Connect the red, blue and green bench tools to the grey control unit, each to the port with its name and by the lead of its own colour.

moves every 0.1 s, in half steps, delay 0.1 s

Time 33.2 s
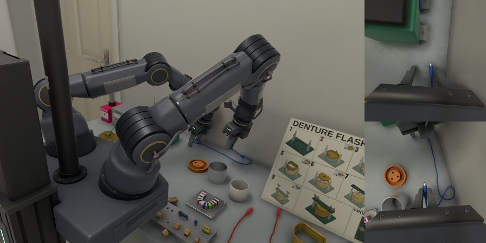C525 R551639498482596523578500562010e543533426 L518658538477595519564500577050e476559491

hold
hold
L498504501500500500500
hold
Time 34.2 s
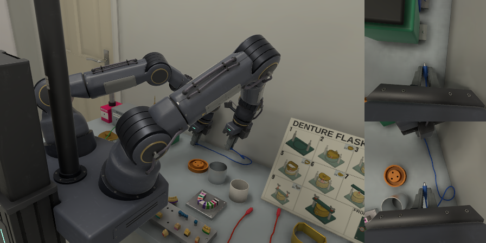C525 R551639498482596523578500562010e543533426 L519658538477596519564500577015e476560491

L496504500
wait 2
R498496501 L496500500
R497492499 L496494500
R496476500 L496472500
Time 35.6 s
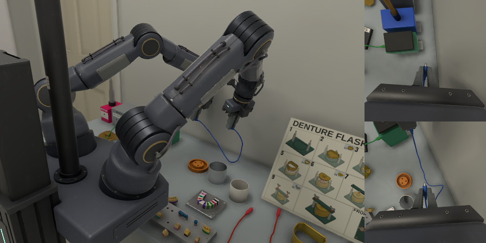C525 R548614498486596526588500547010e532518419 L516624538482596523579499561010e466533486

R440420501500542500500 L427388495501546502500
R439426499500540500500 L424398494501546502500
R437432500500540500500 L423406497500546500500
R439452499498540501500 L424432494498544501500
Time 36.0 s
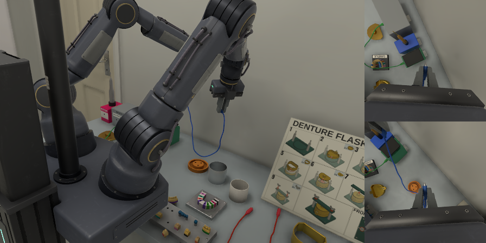C525 R537598498495596529598500519010e519506414 L501601537491595529595500531010e446510483

R439472499498540501500 L424460494498546501500
R439488499500540500500 L424482494501546502500
R438494497500542500500 L423492492501546502500
R436498496500542500500 L423498490500546500500
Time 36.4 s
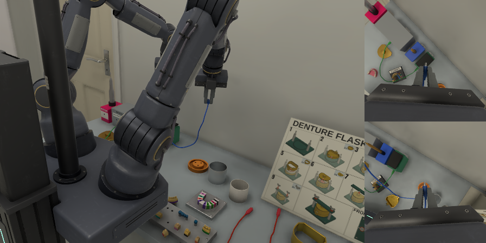C525 R522591498504596529599500485010e508500411 L483591536502595530600500493010e419498484

R436498498500540500500 L423500492500546500500
R438498497500540500500 L423500492500546500500
R438498495500542500500 L423498492500546500500
R442500495500540500500 L430498492500544500500
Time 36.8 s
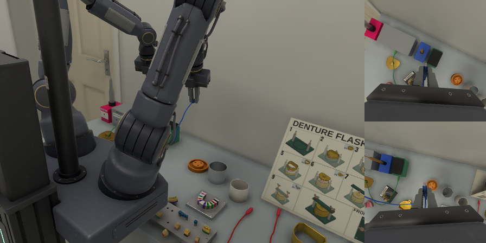C525 R509590497513596526590500457010e502498413 L467591534512595527591500459010e397495486

R450500494500534500500 L438498491501538502500
R462500496501524502500 L454500493501528502500
R477500496501516502500 L472500494498516501500
R490500497 L488498498498508501500
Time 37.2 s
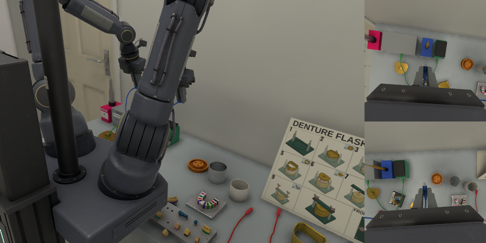C525 R500590497518596523579500439010e498497415 L456591533518595524579500439010e386496486

R497498499500502500500
hold
hold
hold
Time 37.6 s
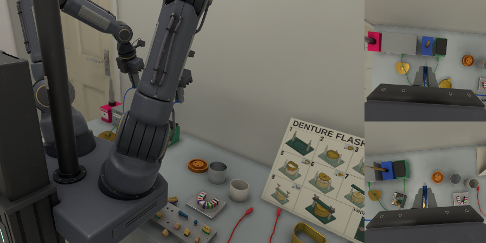C525 R499590497518596522577500436010e498497415 L455591533519596522577500436010e384496486

hold
hold
R500500496 L500500496
hold
hold
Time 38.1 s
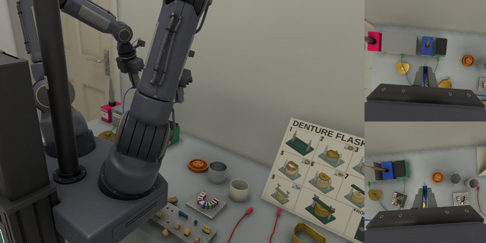C525 R499591496518596522577500436010e498497415 L455591533519596522577500436010e384496486

L499498498
hold
B500501500
B498507500
B495519500
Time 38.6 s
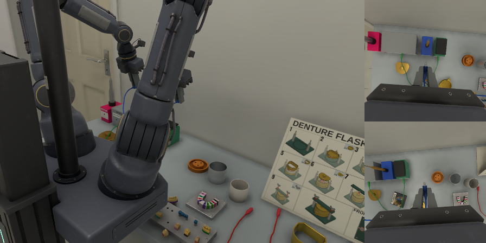C525 R498591497518596522577500436010e497497416 L454591533519596523577500436010e383496487

B492533500
B489545501
R493498503 B487553501
B485559501
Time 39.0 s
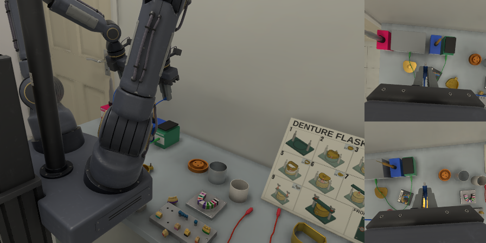C525 R484591503518596522577500437010e486497421 L440591540519596523577500436010e372496492

B485559501
B485559501
B487553501
B488545501
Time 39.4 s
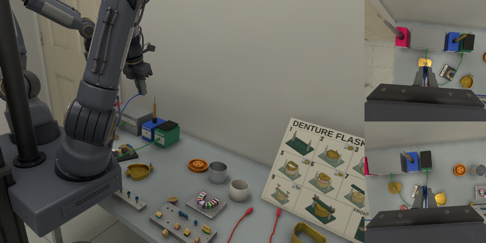C525 R460590515518596522577500437010e463497432 L416591551519596523577500436010e348496503

B491534500
B495521500
hold
hold
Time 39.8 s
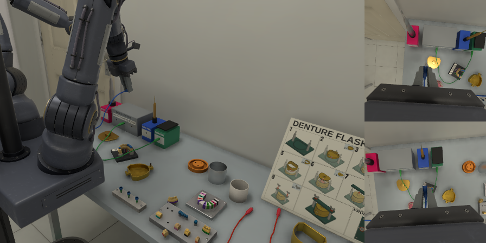C525 R448590521519596522577500437010e448497439 L404591557519596522577500437010e334496510

hold
hold
hold
hold
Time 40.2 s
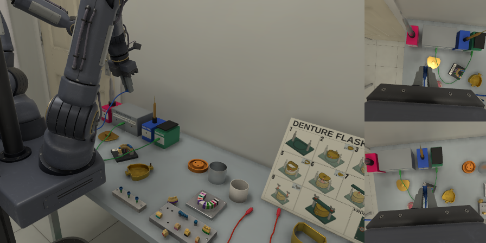C525 R449591521518596522578500437010e448497439 L404591557519596523577500437010e334496510

hold
hold
R499500498 L499500498
R500506500 L502506499
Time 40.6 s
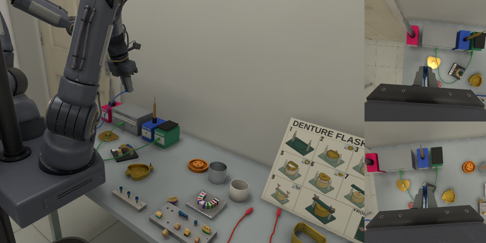C525 R449591521518596522578500437010e448497439 L404591557519596523577500437010e334496510

R503516503 L505516502
R509542512 L514542509
R514570520 L523568515
R517594528 L532592520
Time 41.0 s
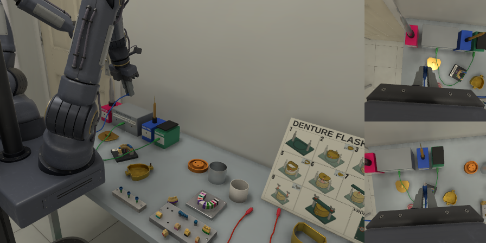C525 R451600523518596522577500437010e448499447 L407600559518596522577500437010e344496512

R519602531 L535602523
R519608531 L536608525
R521608530502502499500 L535608523
R517608526 L529608519
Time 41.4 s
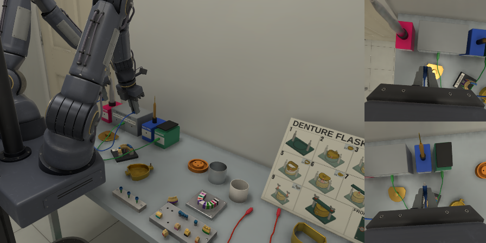C525 R454620530518596522577500437010e449504462 L414620564518596522577500437010e363500520

R512608519 L523608515
R506594510 L514596507
R501582504 L505582502
R500550500 L502550499
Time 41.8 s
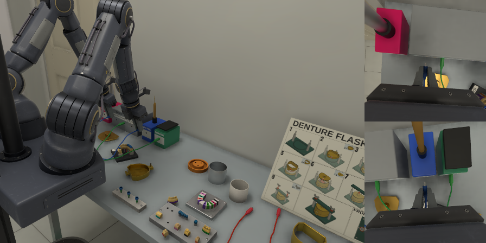C525 R457642534519596522577500436010e446516481 L419642567518596522577500436010e384513531

R499526498 L499524498
L499508498
hold
hold
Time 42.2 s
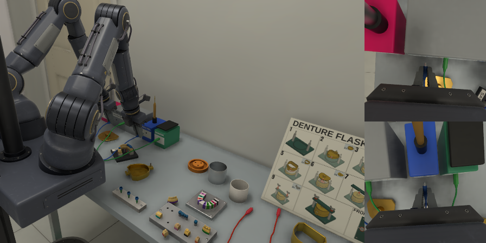C525 R457648534519596523577500436010e442521487 L419648567519596523577500437010e389518533

hold
R502500499 L501496502502502499500
R506500500 L502496506
R507500501 L504498509
R509500505 L504498511
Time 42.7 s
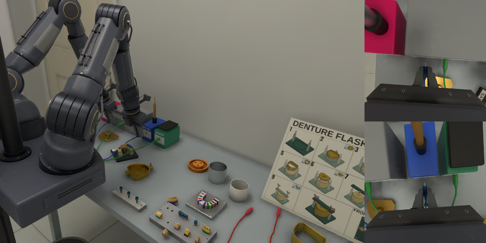C525 R458648534519596522577500436010e443521487 L419648567519595523577500436010e389518534

R510500509 L506498510
R511498511 L511498511
R511498511 L511498511
R509498512 L511498511
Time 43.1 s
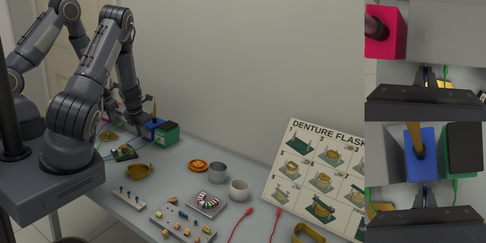C525 R460648536519596522577500436010e447522487 L421648570519596523577500436010e389519536

R513498516 L516496517
R518498519503500497500 L520496522505500496500
R521498520505500496500 L522494523506500493500
R518498519505500496500 L518494519506500493500
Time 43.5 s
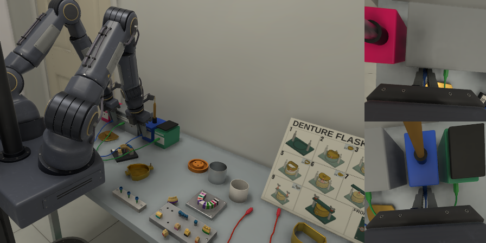C525 R461648538518596522577500436010e449524487 L422648572518596522577500436010e388520537

R518498519 L519496520
R519498520507502495500 L520496522
hold
L520496522508500493500
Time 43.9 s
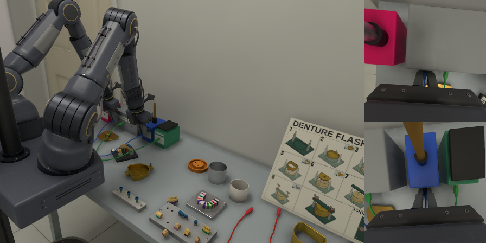C525 R461648538519596522577500437010e449524487 L422648572518596522577500436010e388521538

hold
hold
R514498514506500498500 L515496516505500496500
R509500507504500499500 L510496509
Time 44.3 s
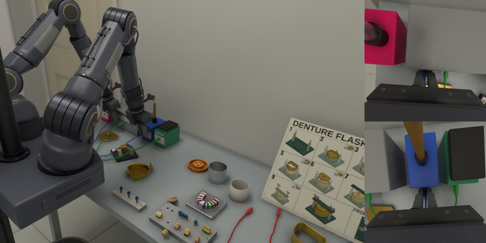C525 R461648538519596522577499437010e449524487 L422648572519596523577500436010e389521537

R503500501502502499500 L505496502503500497500
R499500496 L501496497501500497500
L499496498
hold
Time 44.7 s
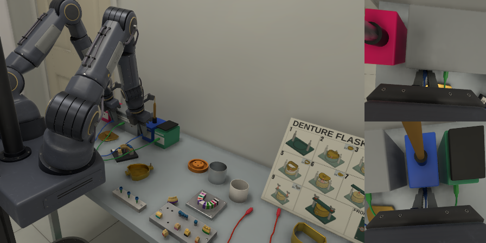C525 R461648538518596523577500436010e448523487 L422648572519596523577500436010e389520537

L501496497
hold
R499500496498500501510 L501496497500500500510
hold
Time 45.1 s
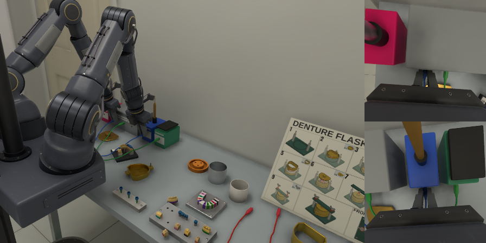C525 R461648538519596523577500436010e447523487 L422648572519595523577500436010e389520537

hold
hold
L499496496
hold
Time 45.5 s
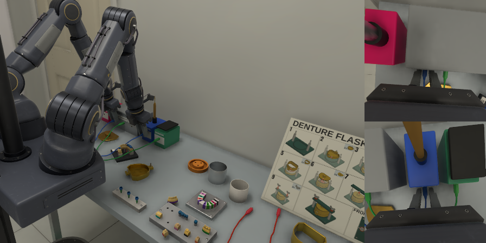C525 R461648538518596522577500436020e448523487 L422648572519595523577500436020e388520536

R499496498
R499492498
R499484498
R499466498e516482476
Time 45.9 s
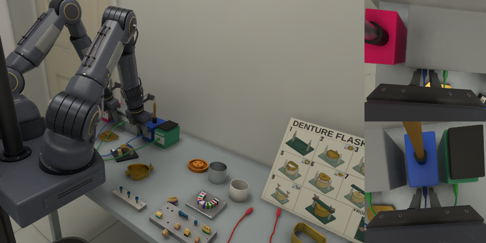C525 R461647538518596522577500436020e448522486 L422648572519595523577500436020e388520536

R502444495e523470461 L499496498
R513426480e526456442 L499482498
R524418463e530450424 L501466497
R539412441e536446402 L503442492
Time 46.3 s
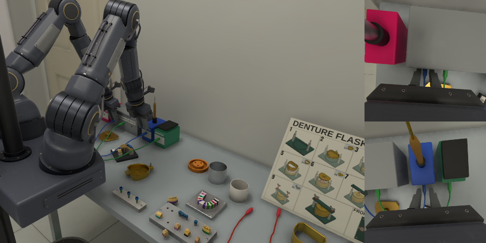C525 R463635535519596522577500436020e453513474 L422646572519595523577500436020e386517535

R552412421500498500500e540448383 L509424484
R559420410500494500500e537456376 L522414463
R560436407500492500500e528468381 L538416444
R562458406500490500500e522478392 L551416428500502500500
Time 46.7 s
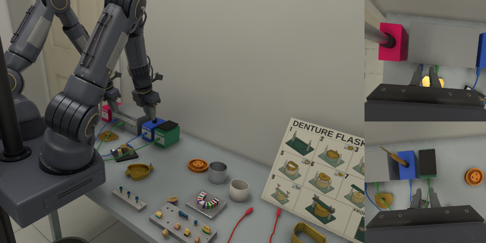C525 R472619521518596523578500438020e459505454 L424632568520595523577499436020e380510528

R562478406500490500500e516488405 L557420417
R561492409500488500500 L557438415500502500500
R560496407499488498500 L558456414500504500500
R560498407499488498500 L562476413500504500500
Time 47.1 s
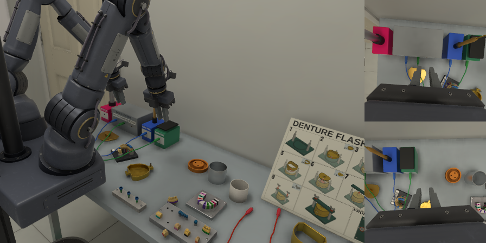C525 R487613499516596525584500445020e462501429 L438615549520595523576500435020e379501510

R560498407500488500500 L561492411500504500500
R555498416500488500500 L561498411500506500500
R545498430499490498500 L558500414500506500500
R530498456499492498500 L559500416
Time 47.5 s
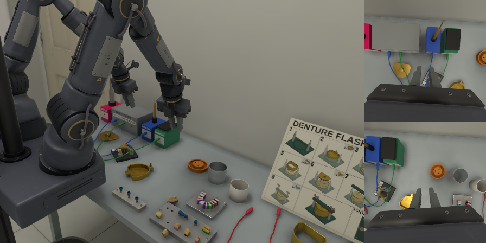C525 R498613482514595526587501451020e461501419 L449613533520595522574500433020e384502501

R513498478 L558500414500504500500
R503498492 L560498414499506498500
L558498414499506498500
R497500499 L551498424500504500500
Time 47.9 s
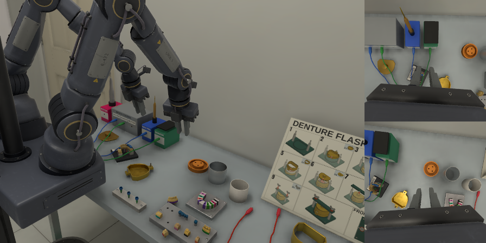C525 R503613475514595527589500455020e461501416 L463613514521595522572500430020e392506491

L542500438
L527500459499502498500
L513498478499502498500
L503496492
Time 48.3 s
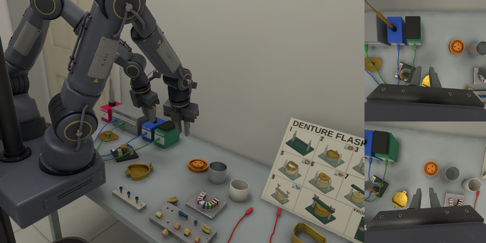C525 R503613475514595526589500455020e461501416 L473613500521595521570500429020e398510483

hold
L497500499
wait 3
R496496501 L496498501
L495498504
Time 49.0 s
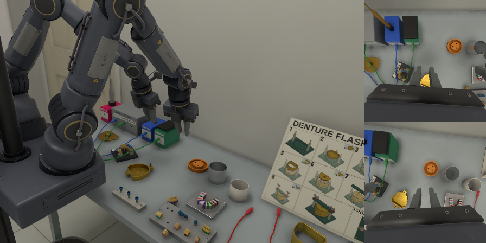C525 R503613475514595526589500455020e461501416 L473613500522595521570500428020e398510483

hold
hold
hold
B499498500
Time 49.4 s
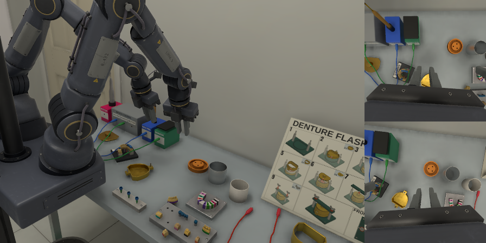C525 R503613476514595526589500455020e461501416 L473613500522595521570500428020e397510483

B498492500
B496484500
R499500498 B493475500
B491466500
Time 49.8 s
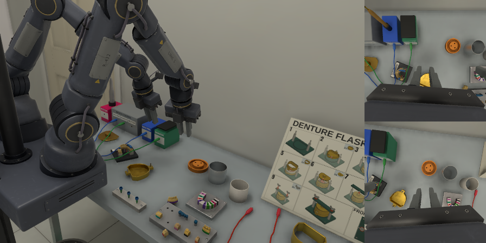C525 R505613472514596526589500455020e463501414 L475613497522595521570500428020e399510481

B489459500
B487452500
B485447500
B484441499
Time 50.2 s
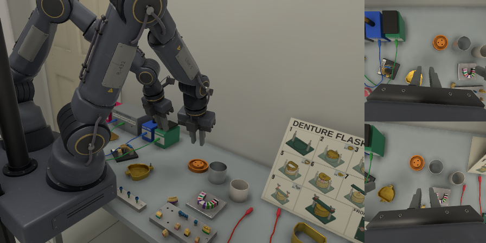C525 R517613456514595526589500455020e473501399 L487613481522595521570500428020e410510466

B483437499
B482434500
B481433500
B481431500
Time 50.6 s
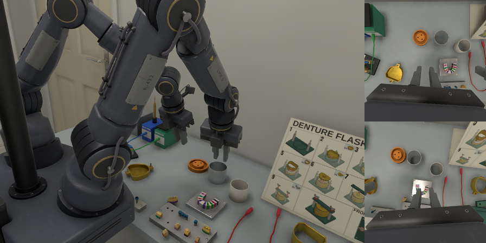C525 R533613433514595526589500454020e489501377 L503613458522595521570500428020e426510444

B481432499
B482435499
B483438500
B484442500
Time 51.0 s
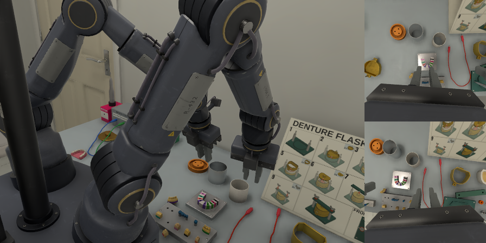C525 R551613408514595526589500454020e506501352 L521613432522595521570500428020e443510419

B485445500
B487453500
B489459500
B491467499
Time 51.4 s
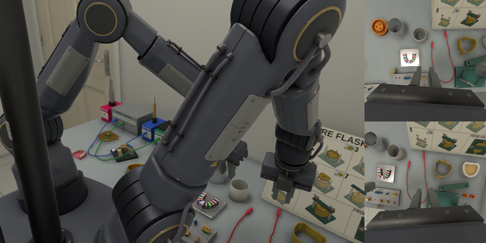C525 R564613389514595526589500454020e520501332 L534613413522595521570500428020e457510399

B493475499
B496483500
B498492500
hold
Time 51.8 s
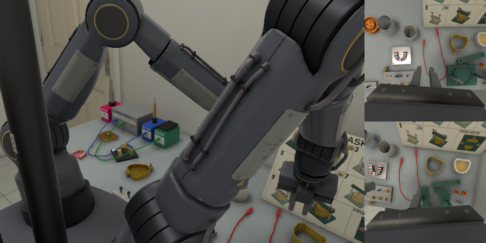C525 R570613380514595526589500454020e527501322 L540613405522595521569500428020e464510389

hold
hold
hold
hold
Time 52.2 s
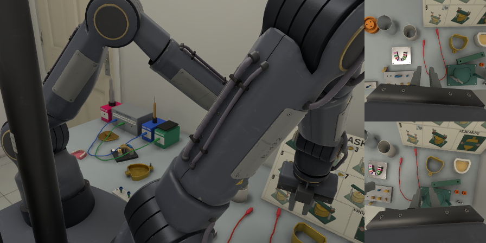C525 R570613381514595526589500454020e527501322 L540613405522595521569500428020e464510389

hold
hold
R502500506500500500508 L501502504500500500508
R511504517 L506508510
R531514539 L517522526
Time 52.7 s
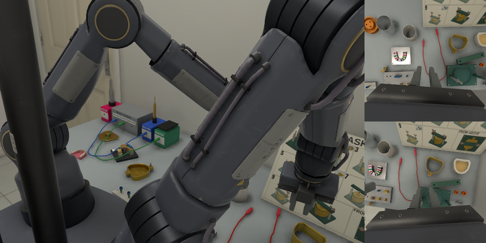C525 R570613381514595526589500454020e528501322 L540613406522595521569500428020e465510389

R550524564 L529534540
R567532585 L541546554
R578534596 L548554560
R579536600 L548558560
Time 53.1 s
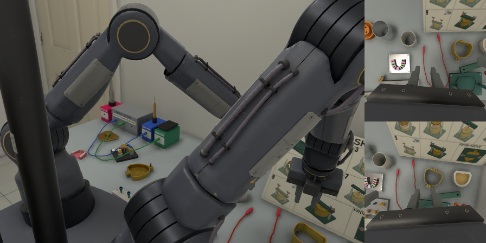C525 R582619396513596526589500454028e539507332 L548622415521595521570500428028e472516394

R574536593 L545556557
R558534574 L534554547
R537534550 L523552530
R519530525 L510548513
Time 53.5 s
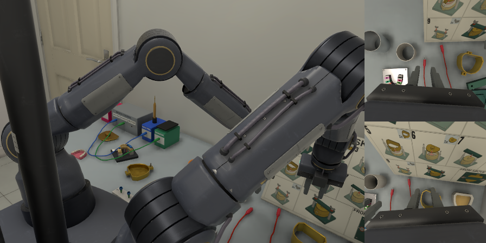C525 R598628415513596526589500454028e553523350 L557636427521595521569500428028e484531402

R506524509 L501540504500500500500
R500516500 L498526501
R497508499 L498514501
hold
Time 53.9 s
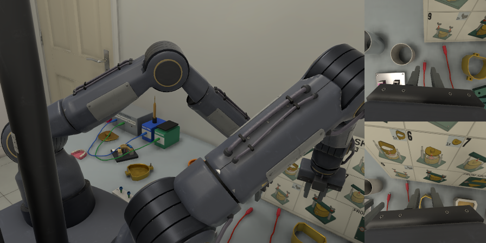C525 R599632416514596526589500454028e555525352 L558642427521595521569500428028e487535403

hold
hold
L497502499
L497506499500498500500
L498520501499496498500
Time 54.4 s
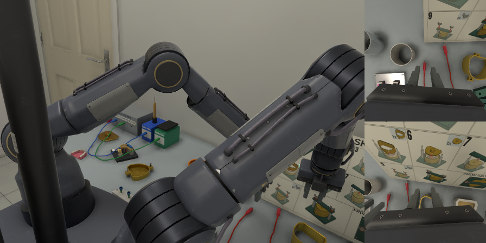C525 R599632416514595526589500454028e555526352 L558643427521595521570500428028e487536403

L498532501
L497544503500498500500
L498548501
L500544500
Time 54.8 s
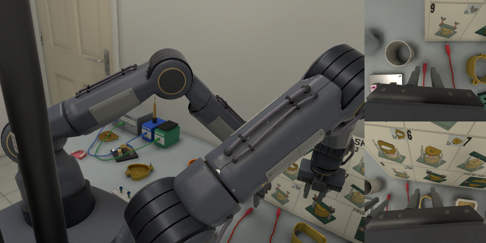C525 R599632416514595526589500454028e555526352 L558650428521596521571500430028e490540403

L497538499
L496524500
L498510501499500498500
L498502501
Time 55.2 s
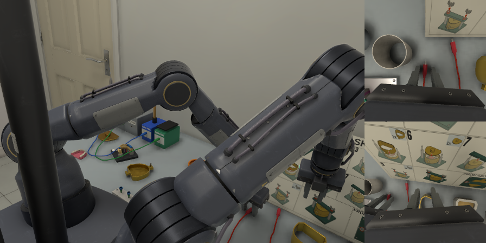C525 R599632416514595526589500454028e555525352 L558658428521595521571500430028e492546403

hold
hold
L498502501500500500472
hold
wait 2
